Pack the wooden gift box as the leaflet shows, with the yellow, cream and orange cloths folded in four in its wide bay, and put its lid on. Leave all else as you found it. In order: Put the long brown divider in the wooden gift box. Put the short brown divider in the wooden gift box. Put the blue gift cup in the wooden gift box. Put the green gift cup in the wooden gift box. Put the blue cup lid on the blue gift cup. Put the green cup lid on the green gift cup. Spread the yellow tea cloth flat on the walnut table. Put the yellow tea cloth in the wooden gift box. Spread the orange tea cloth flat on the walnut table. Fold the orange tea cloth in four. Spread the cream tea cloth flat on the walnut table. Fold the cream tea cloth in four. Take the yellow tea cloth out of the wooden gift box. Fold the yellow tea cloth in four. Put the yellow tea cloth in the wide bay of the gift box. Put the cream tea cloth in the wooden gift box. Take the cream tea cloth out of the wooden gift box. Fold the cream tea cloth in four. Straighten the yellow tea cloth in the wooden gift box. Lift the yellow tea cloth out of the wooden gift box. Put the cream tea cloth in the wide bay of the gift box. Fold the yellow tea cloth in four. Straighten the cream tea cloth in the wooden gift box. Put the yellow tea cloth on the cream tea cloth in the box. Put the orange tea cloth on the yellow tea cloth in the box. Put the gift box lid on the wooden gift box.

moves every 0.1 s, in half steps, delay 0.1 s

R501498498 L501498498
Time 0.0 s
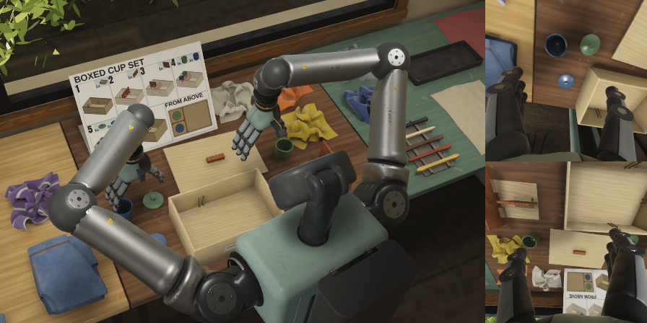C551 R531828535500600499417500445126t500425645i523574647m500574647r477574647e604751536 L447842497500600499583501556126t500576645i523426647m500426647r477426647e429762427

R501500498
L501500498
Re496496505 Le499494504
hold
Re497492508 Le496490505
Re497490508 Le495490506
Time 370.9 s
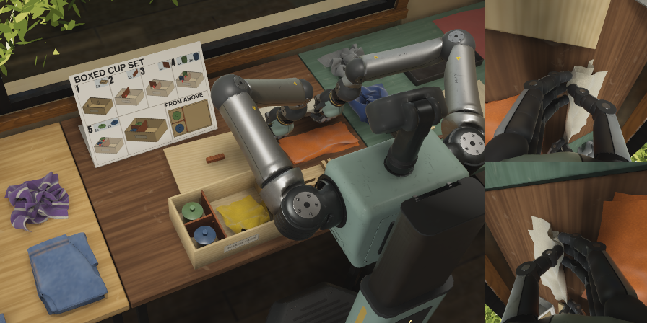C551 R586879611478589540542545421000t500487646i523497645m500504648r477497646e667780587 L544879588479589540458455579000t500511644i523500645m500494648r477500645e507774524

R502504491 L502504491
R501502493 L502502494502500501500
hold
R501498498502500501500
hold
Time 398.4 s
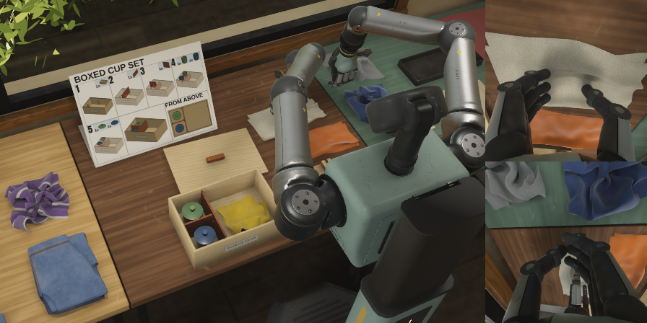C551 R600860635494599513543514411000t500493645i523503646m500507648r477502646e663770585 L559882610498600499588502548049t500534645i523467647m500467647r477467647e546786538

L498506496
hold
hold
hold
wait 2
Lt500499500i500501500m500501500r500501500
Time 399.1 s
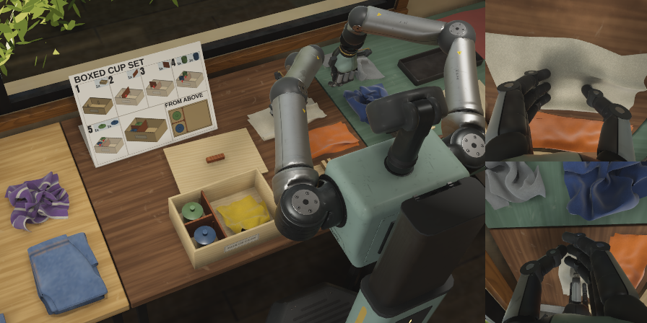C551 R600861635494599513543514411000t500493645i523503646m500507648r477502646e663771585 L559882610498600499588502548049t500534645i523467647m500467647r477467647e546786538

Lt500496500i500505500m500504500r500504500
Lt500495500m500505500r500505500
Lt500495500i500506500m500505500r500505500
L499502494t500495500i500506500m500505500r500505500
Lt500495500i500506500m500505500r500505500
Lt500495500i500506500m500505500r500505500
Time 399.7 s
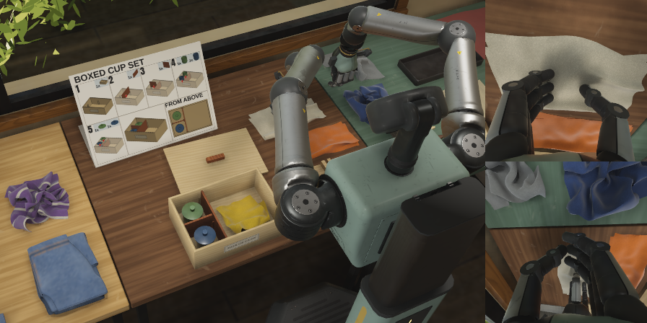C551 R600861635494599513543514411000t500493645i523503646m500507648r477502646e663770585 L559882610498600499588502548038t500530645i523475647m500474647r477474647e546786538

Lt500495500i500506500m500505500r500505500
Lt500495500i500506500m500505500r500505500
Lt500495500i500506500m500505500r500505500
Lt500495500i500506500m500505500r500505500
Lt500495500i500506500m500506500r500505500
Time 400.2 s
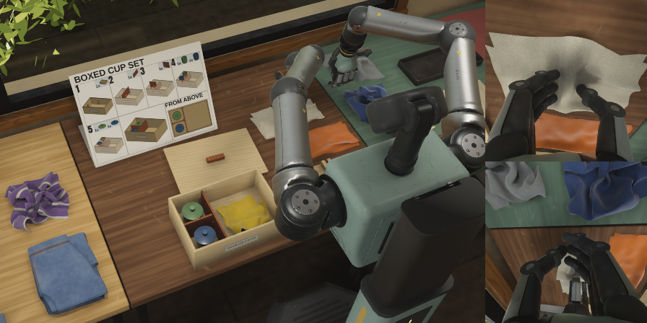C551 R600860635494599513543514411000t500493645i523503646m500507648r477502646e663770585 L559882610498600499588502548025t500524645i523483647m500481647r477480647e546786538

Lt500495500i500506500m500505500r500505500
Lt500495500i500506500m500506500r500505500
Lt500495500i500506500m500506500r500505500
Lt500495500i500506500m500506500r500505500
Lt500495500i500506500m500506500r500505500
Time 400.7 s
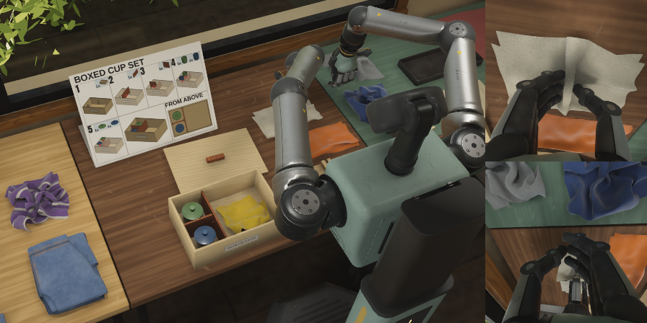C551 R600860635494599513543514411000t500493645i523503646m500507648r477502646e663770585 L559882610498600499588502548011t500518645i523491647m500489647r477487647e546786538

Lt500495500i500506500m500506500r500505500
Lt500495500i500506500m500506500r500506500
Lt500494500i500506499m500502499r500506500
Lt500499499r500506499
Lr500506499
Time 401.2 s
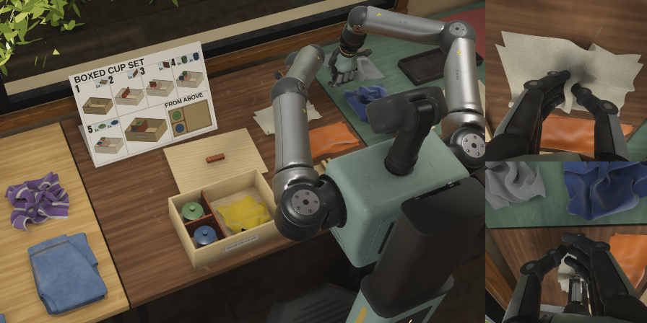C551 R600860635494599513543514411000t500493645i523503646m500507648r477502646e663771585 L559882610498600499588502548009t500516646i523498647m500490648r477494647e546786538

Lt500496498m500504498r500502499
Lt500491497i500503498m500506498r500503498
Lt500487496i500505498m500508498r500504498
Lt500486495i500506497m500509497r500505497
Lr500505498
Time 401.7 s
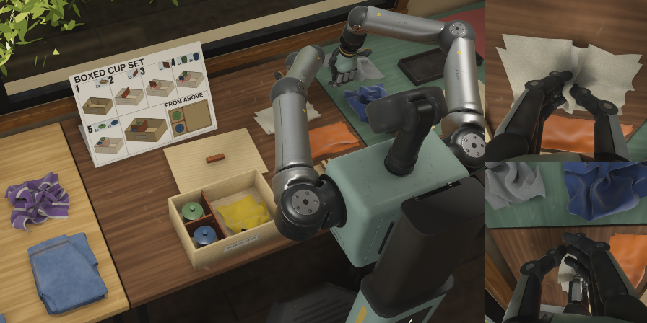C551 R600860635494599513543514411000t500493645i523503646m500507648r477502646e663770585 L559882610498600499588502548004t500513645i523501646m500491647r477496646e546786538

hold
hold
Lt500491496
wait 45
L501498496
L501494496
L499488494
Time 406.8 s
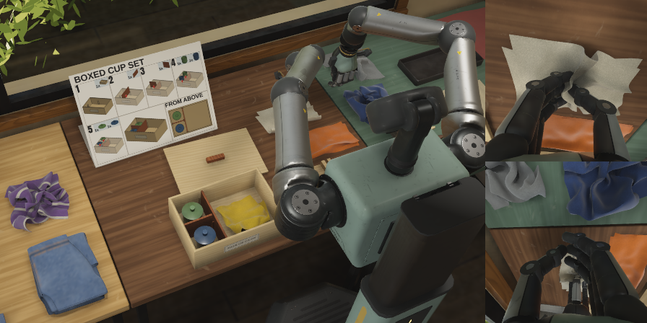C551 R600861635494599513543514411000t500493645i523503646m500507648r477502646e663771585 L559882610498600499588502548001t500511644i523503645m500492647r477498645e546786538

L499480494i500502499
L498474496
L500472497
L501470496
L499470494
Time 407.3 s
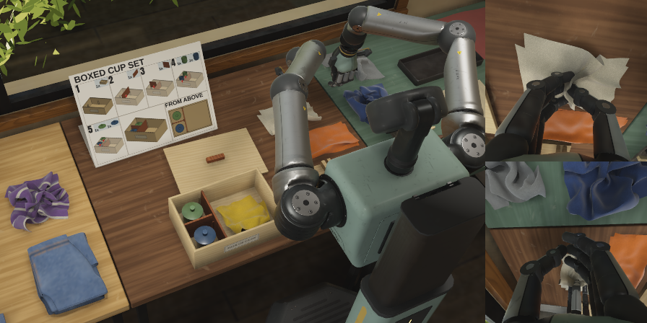C551 R600860635494599513543514411000t500493645i523503646m500507648r477502646e663770585 L559876610498600499588502548000t500510644i523504644m500492647r477500645e546782537

L497472495
L498472496
L501470496
L501470496
L498470496
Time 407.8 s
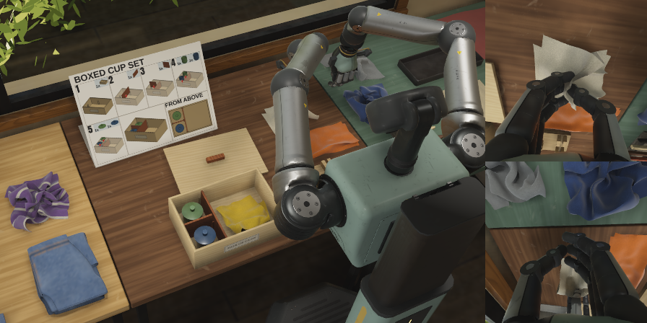C551 R600861635494599513543514411000t500493645i523503646m500507648r477502646e663770585 L559868610498600499588502548000t500510644i523504644m500492647r477500645e546777537

L499472494
L499472494
L498470496
L499472494
L499472494
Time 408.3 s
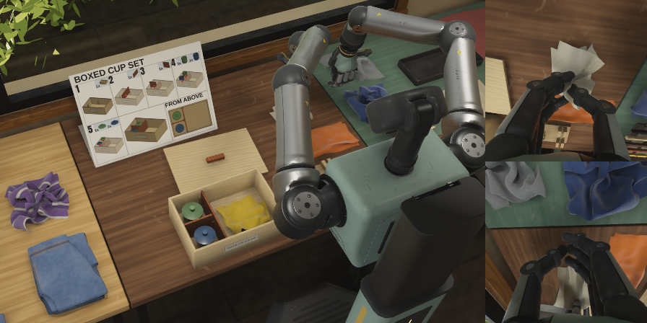C551 R600861635494599513543514411000t500493645i523503646m500507648r477502646e663770585 L559861610498600499588502548000t500510644i523504644m500492647r477500645e546772536

L498470496
L498470496
L499472494
L499472494
L499474494
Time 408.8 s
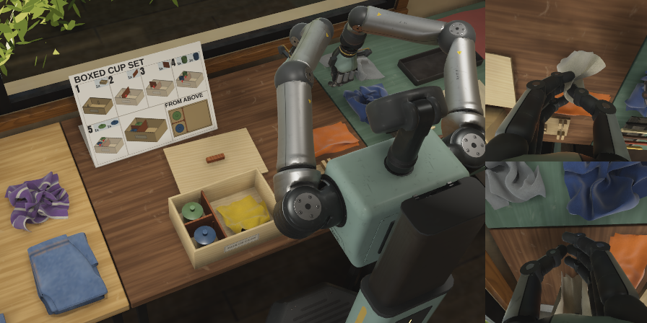C551 R600861635494599513543514411000t500493645i523503646m500507648r477502646e663770585 L559853610498600499588502548000t500510644i523504644m500492647r477500645e547768534

L498476496
L498480496
L498486496
L498488496
L499492494
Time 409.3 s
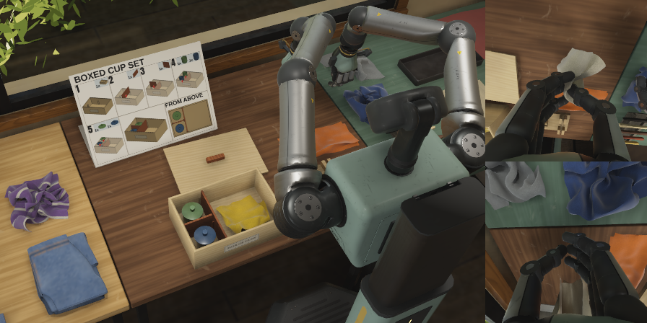C551 R600861635494599513543514411000t500493645i523503646m500507648r477502646e663770585 L559849610498600499588502548000t500510644i523504644m500492647r477500645e549766534

L499494494
hold
hold
hold
hold
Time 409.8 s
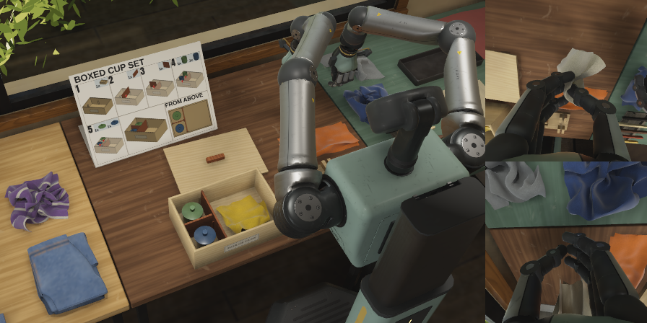C551 R600861635494599513543514411000t500493645i523503646m500507648r477502646e663770585 L559848610498600499588502548000t500510644i523504644m500492647r477500645e549766534

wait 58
L502500497
L507500498501500498500
L508500499502502497500
L512500501504502495500
L516500502503500492500
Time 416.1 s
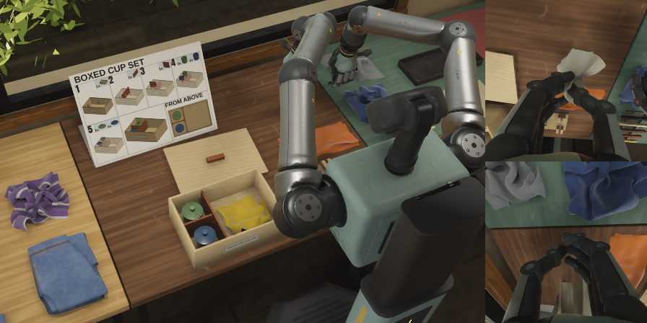C551 R600861635494599513543514411000t500493645i523503646m500507648r477502646e663770585 L561848611500600500588500547000t500510644i523504644m500492647r477500645e549766534

L520500503505500491500
L520500503505502491500
L520502503505502491500
L521502506505502491500
L521502506505500494500
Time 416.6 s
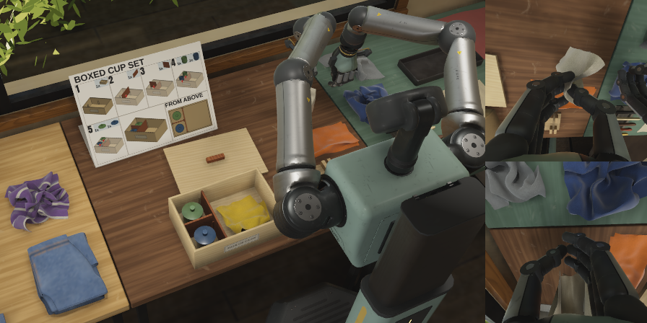C551 R600861635494599513543514411000t500493645i523503646m500507648r477502646e663770585 L567849613507600504588492546000t500510644i523504644m500492647r477500645e546767534

L521500506505500494500
L520500503505502491500
L518502504505502491500
L516504502503500492500
L514506501503500492500
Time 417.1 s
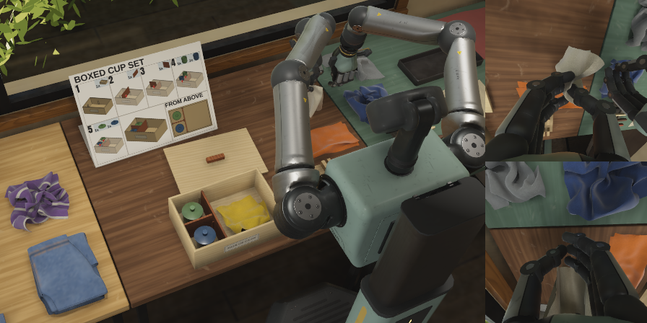C551 R599860635494599513543514411000t500493645i523503646m500507648r477502646e663770585 L573850616515599507588483545000t500510644i523504644m500492647r477500645e545769534

L510508500504502495500
L502510497504502495500
L498512496
L491516493
L489516489501500498500
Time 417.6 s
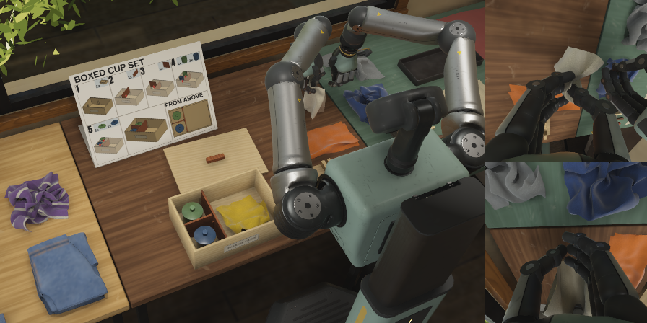C551 R599861635494599513543514411000t500493645i523503646m500507648r477502646e663770585 L574853616518598509588479544000t500510644i523504644m500492647r477500645e540770535

L483514489
L481514488501500498500
L480512487
L479510488501500498500
L477512487
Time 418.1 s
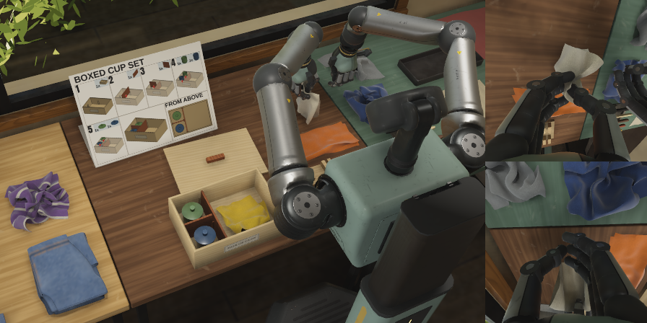C551 R599861635494599513543514411000t500493645i523503646m500507648r477502646e663770585 L569857614520598510587478544000t500510644i523504644m500492647r477500645e532771533

L478512485500500497500
L477510487
L477510487502500497500e474514497
L477512487502500497500e468518495
L477512487502500497500
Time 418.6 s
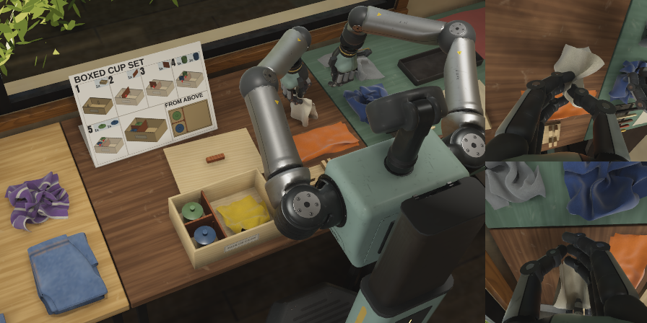C551 R600860635494599513543514411000t500493645i523503646m500507648r477502646e663770585 L563861611522597511587475543000t500510644i523504644m500492647r477500645e523774531

L479512488502500497500
L479512488501500496500
L479514488501500496500
L479514488504500495500
L480514487504500495500
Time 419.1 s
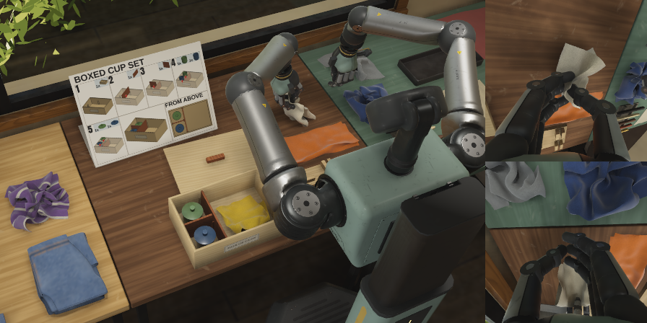C551 R600861635494599513543514411000t500493645i523503646m500507648r477502646e663770585 L557865608526596513586471543000t500510644i523504644m500492647r477500645e515776529

L477514487502500494500
L479514488502500494500
L479514488504500495500
L479514488504500495500
L479512488502500494500
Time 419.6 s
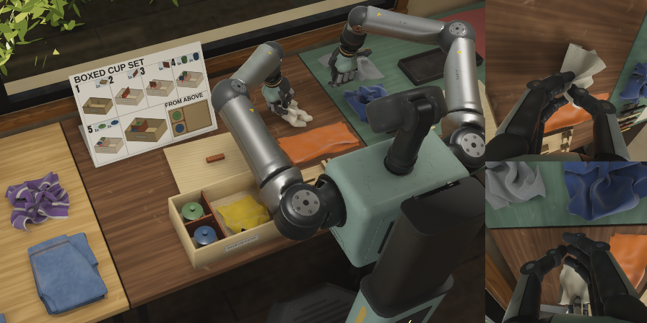C551 R599861635494599513543514411000t500493645i523503646m500507648r477502646e663770585 L552870606530594515584466542000t500510644i523504644m500492647r477500645e506779525

L479512488502500494500
L479514488504500495500
L479514488504500495500
L477514487502500494500
L479512488502500494500
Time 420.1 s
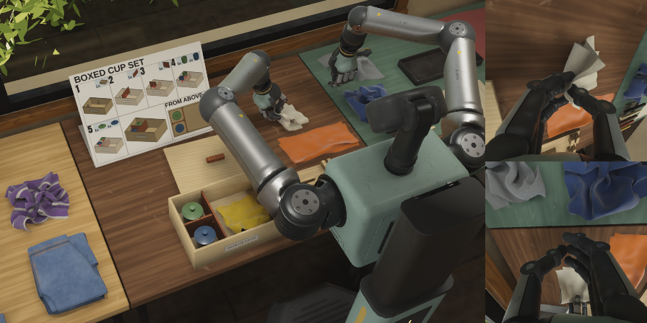C551 R599860635494599513543514411000t500493645i523503646m500507648r477502646e663770585 L546874604535592518582461541000t500510644i523504644m500492647r477500645e499783521

L479512488502500494500
L479512488504500495500
R500498497 L476510489504500495500
L476508489504500495500
L477508487501500496500
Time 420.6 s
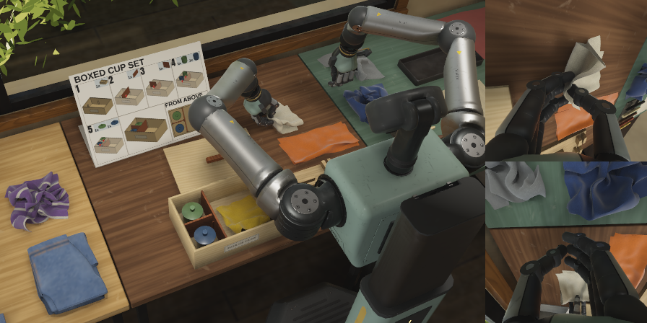C551 R599860635494599513543514411000t500493645i523503646m500507648r477502646e663770585 L540877601540590520580456540000t500510644i523504644m500492647r477500645e493786516

L479508488501500496500
L483506489
L485504490501500498500
L488502493
L492502494501500498500
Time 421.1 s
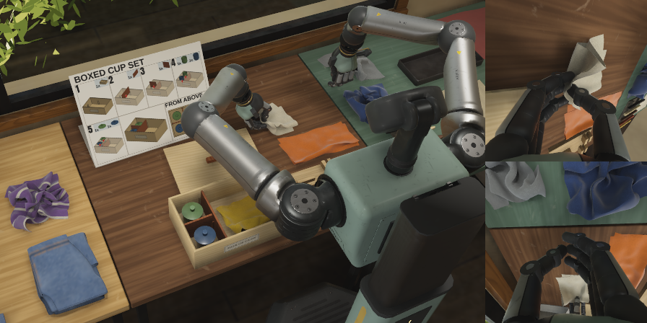C551 R599860635494599513543514411000t500493645i523503646m500507648r477502646e663770585 L535879599542589521579454540000t500510644i523504644m500492647r477500645e489787513

L494500495
hold
hold
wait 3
L503498500
hold
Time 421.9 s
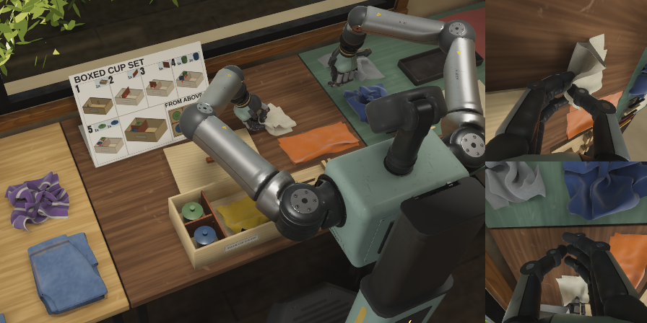C551 R599860635494599513543514411000t500493645i523503646m500507648r477502646e663770585 L534879599542588521579453539000t500510644i523504644m500492647r477500645e489788512

hold
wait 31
Lt500497498i500496501m500503498r500496500
Lt500504500i500486502m500496499r500488501
Lt500509502i500482502m500491500r500483502
Lt500510502i500482502m500490500r500485502
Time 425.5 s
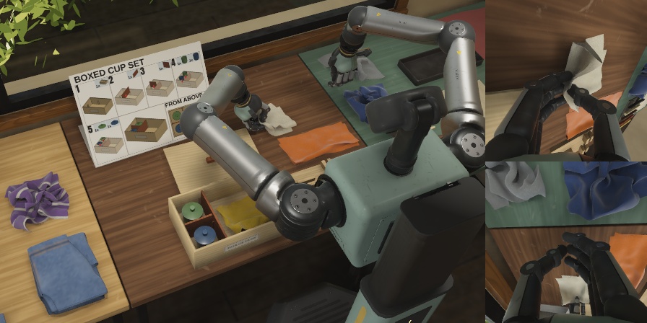C551 R599860635494599513543514411000t500493645i523503646m500507648r477502646e663770585 L535879599542588521579453539002t500511643i523497645m500491646r477494645e489788513

Li500488501r500491501
Lm500497500
Lm500499500
hold
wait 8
L500494497
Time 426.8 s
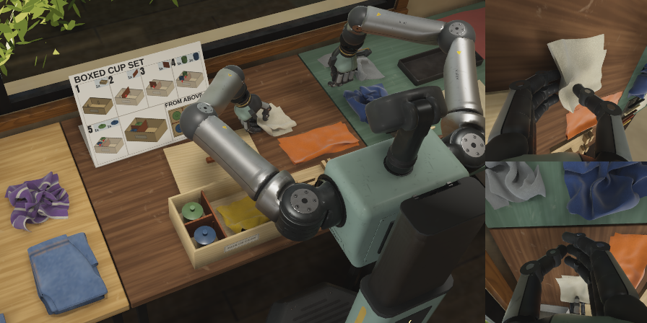C551 R599860635494599513543514411000t500493645i523503646m500507648r477502646e663770585 L535879599542588521579453539020t500520645i523482647m500482647r477482646e489788513

L495490496
L494488495
L494486495
L495482493
L495480493499500502500
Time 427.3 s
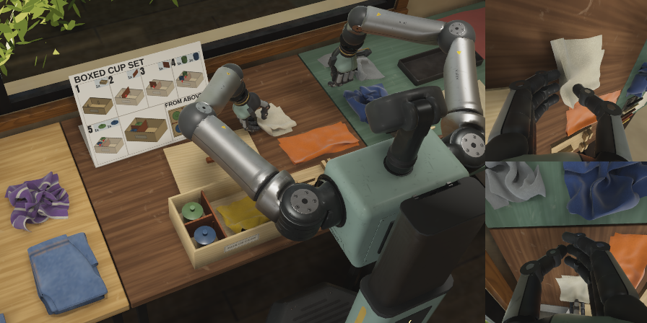C551 R599860635494599513543514411000t500493645i523503646m500507648r477502646e663770585 L533876598542588521579453539020t500520645i523482647m500482647r477482646e488786511

L494480495498500503500
L497480498498500506500
L501482498498500506500
L504482498497500508500
L503482500497500508500
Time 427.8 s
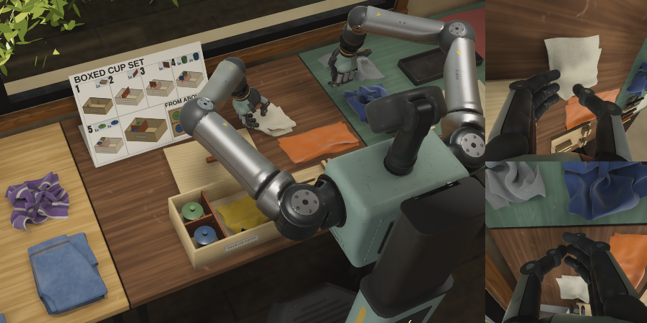C551 R599860635494599513543514411000t500493645i523503646m500507648r477502646e663770585 L533871598538591519581458541020t500520645i523482647m500482647r477482646e489782512

L503484500497500508500
L506484499497500508500
L506482499497500508500
L503484500497500508500
L503486500495500506500
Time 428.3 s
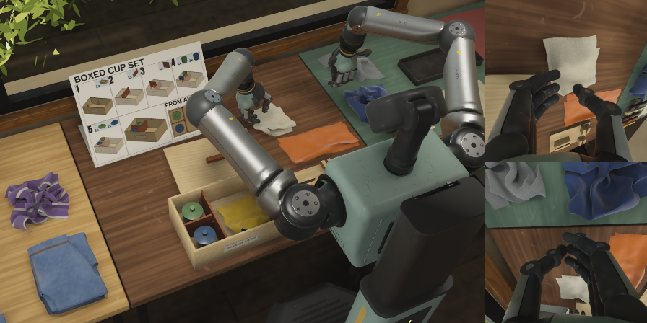C551 R599860635494599513543514411000t500493645i523503646m500507648r477502646e663770585 L533867598531594516584465542020t500520645i523482647m500482647r477482646e493777515

L502490497496500505500
L502492497499500504500
L501494498
L501494498499500502500
hold
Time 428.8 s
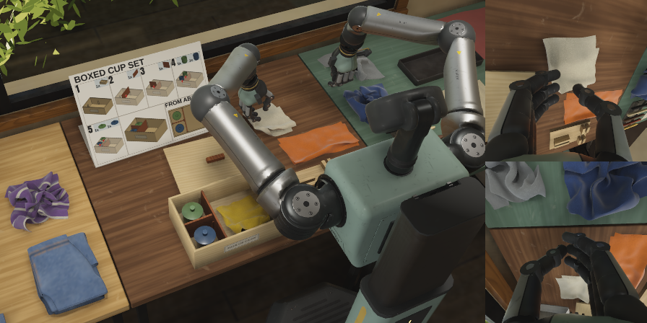C551 R599860635494599513543514411000t500493645i523503646m500507648r477502646e663770585 L534865598528595514585469543020t500520645i523482647m500482647r477482646e496775516

hold
hold
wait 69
B498499500
B489495500
B477490500
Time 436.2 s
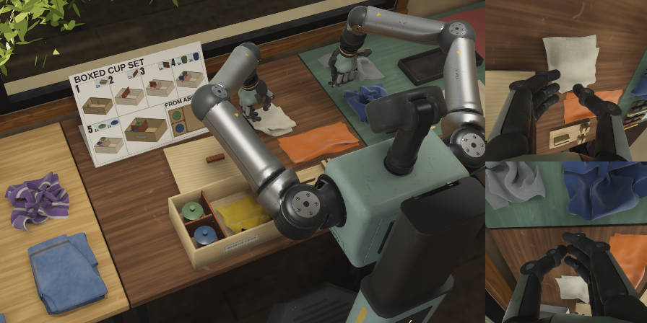C551 R600861634494599513543514411000t500493645i523503646m500507648r477502646e665770584 L535866598528595514585469543020t500520645i523482647m500482647r477482646e497775515

B471487500
B475489500
hold
hold
hold
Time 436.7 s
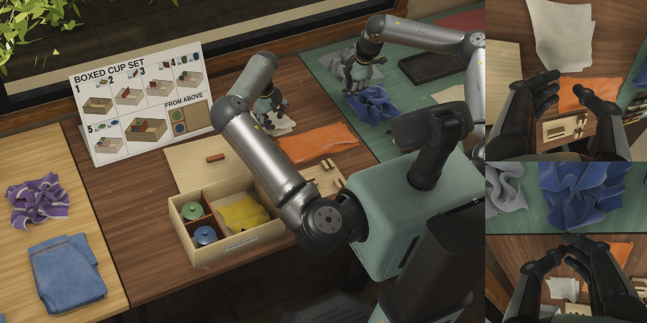C551 R610860626494599513543515411000t500493645i523503646m500507648r477502646e672771577 L544865590528595514585469543020t500520645i523482647m500482647r477482646e506775509

R494502501498500499500
hold
hold
hold
L497500500
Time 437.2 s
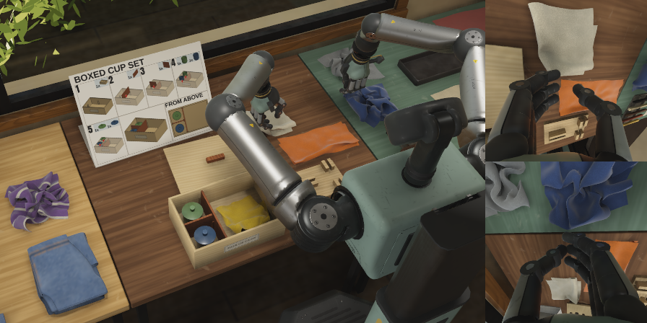C551 R609860627494599513543514411000t500493645i523503646m500507648r477502646e672770578 L543865590528595514585469543020t500520645i523482647m500482647r477482646e505775509

hold
hold
hold
hold
hold
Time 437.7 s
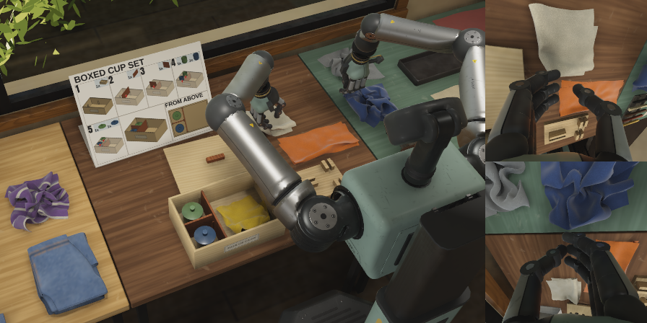C551 R608861627494599512543514411000t500493645i523503646m500507648r477502646e672770578 L543865590528595514585469543020t500520645i523482647m500482647r477482646e505775509

hold
hold
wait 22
L499494489499500502500t500501500i500498500m500499500r500499500
L495488478t500505500i500495500m500495500r500495500
L492482468499500504500i500495500
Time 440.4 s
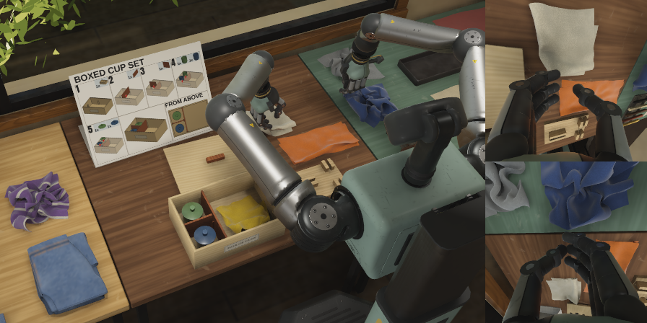C551 R608861627494599512543514411000t500493645i523503646m500507648r477502646e672770578 L543865589527595513585470543021t500520645i523481647m500482647r477482646e504774507

L489478459497500508500
L485474448495500509500m500498500r500498500
L486470440495502509500
L484468436494502511500m500499500
L482466435494500511500
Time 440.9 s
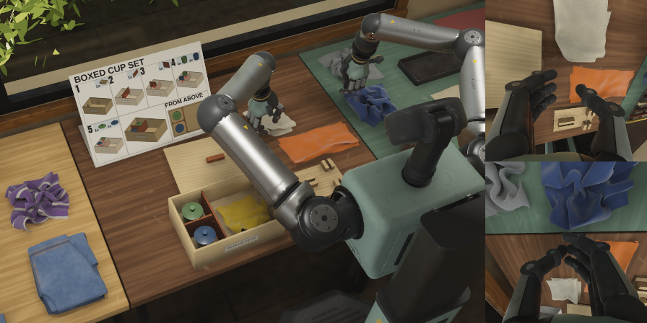C551 R608861627494599512543514411000t500493645i523503646m500507648r477502646e672770578 L539858576520597510587477543030t500525645i523477647m500477647r477477647e498766499

L484468436494500511500
L484472436493500509500
L485476435493500509500
L485482435495502509500
L482488432495502509500
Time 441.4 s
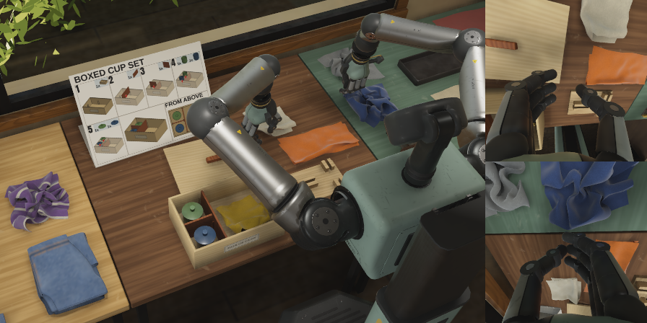C551 R608861627494599512543514411000t500493645i523503646m500507648r477502646e672771578 L534851559510599505589488544030t500525645i523477647m500476647r477477647e493760488

L480492431495500506500
L480498431495500506500
L482502430495500506500e484492462
L482502430495500506500
L480502431497500508500e488488460
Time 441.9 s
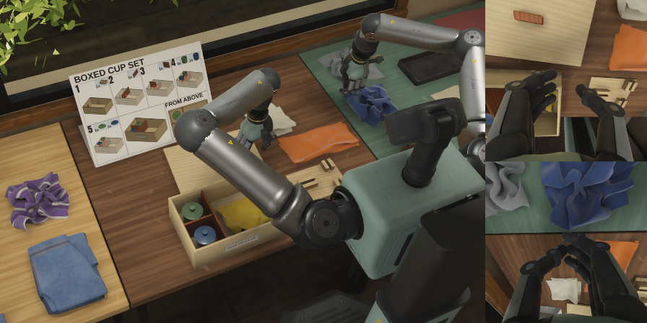C551 R608861627494599512543514411000t500493645i523503646m500507648r477502646e672771578 L528850540504600502590496544030t500525645i523477647m500476647r477477647e487758476

L480502431497500508500e492482458
L482502432495500506500e491488460
L482502430495500506500
L482502430495500506500
L480504431495500506500
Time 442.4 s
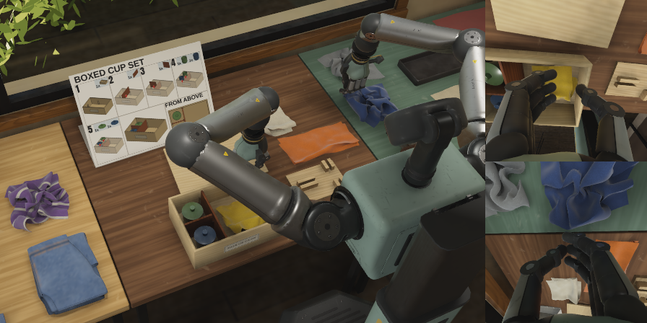C551 R608861627494599512543514411000t500493645i523503646m500507648r477502646e672771578 L522851521497600499590503544030t500525645i523477647m500476647r477477647e484756463

L479506433497500508500
L481512440495500509500
L482518448494500511500
L482524458494500511500
L485528468495500509500e499506504
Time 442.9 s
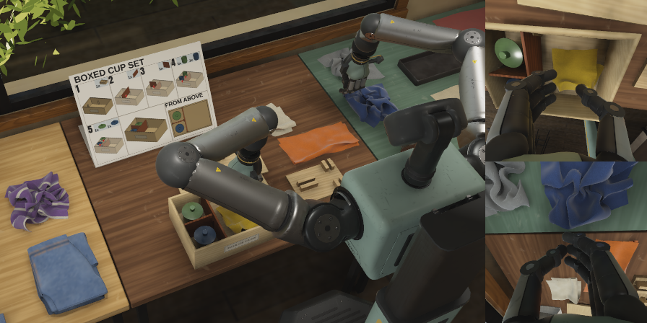C551 R608860627494599512543514411000t500493645i523503646m500507648r477502646e672771578 L516854505489599495589512543030t500525645i523477647m500476647r477477647e480760455

L487532477495500509500
L488530486495500509500
L492524491
L494516495499500504500
L498508496
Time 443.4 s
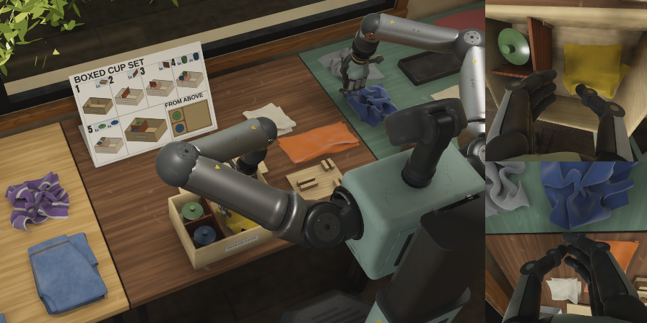C551 R608861627494599512543514411000t500493645i523503646m500507648r477502646e672771578 L513862500483598492588519543030t500525645i523477647m500476647r477477647e480762458

L501502498499500502500
hold
hold
hold
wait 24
L501502498
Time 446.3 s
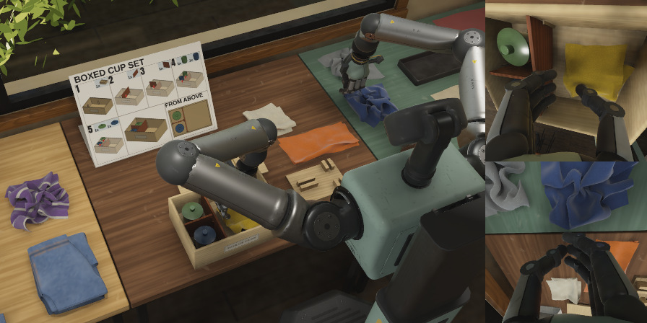C551 R608861627494599512543514411000t500493645i523503646m500507648r477502646e672771578 L512863500481598491588521543030t500525645i523477647m500476647r477477647e480762459

L500506497
L500512497499500502500
L501516498
L501520498500500503500
L500524497500500503500
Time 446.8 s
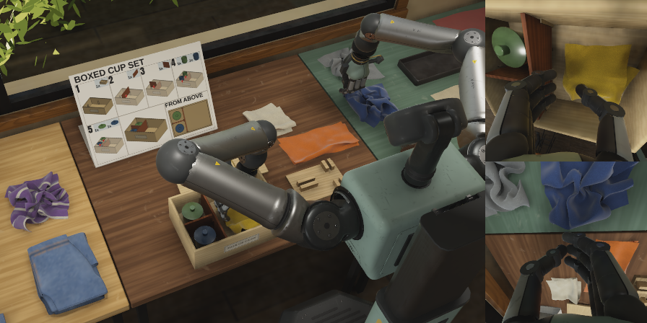C551 R608861627494599512543514411000t500493645i523503646m500507648r477502646e672771578 L512867500480598490588522542030t500525645i523477647m500476647r477477647e480764462

L500524497500500503500
L498524499499498502500
L498526499499500502500
L498526499
L501522498e504508518
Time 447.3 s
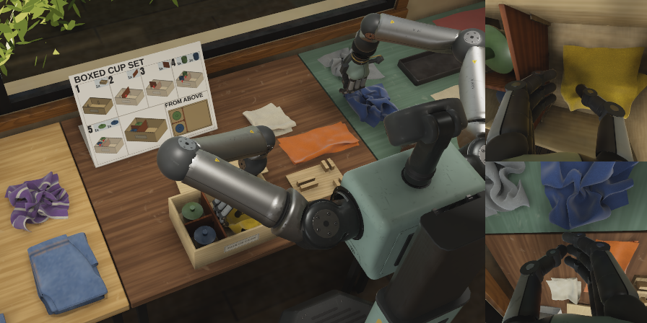C551 R608861627494599512543514411000t500493645i523503646m500507648r477502646e672771578 L512874500479597489587524542030t500525645i523477647m500476647r477477647e480768466

L501518498
L501514498
L500512497
L500510497
L501506498
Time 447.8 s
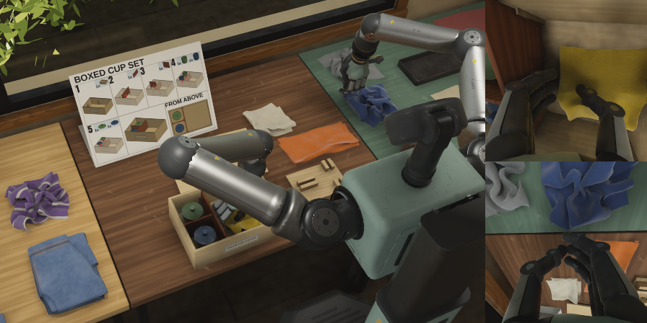C551 R608861627494599512543514411000t500493645i523503646m500507648r477502646e672770578 L511878500479597490588524542030t500524645i523477647m500476647r477477647e480769468

L501502498t500501500
hold
hold
Lt500502500
hold
hold
Lt500503501
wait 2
L501502498500498500500
L501502498501498498500
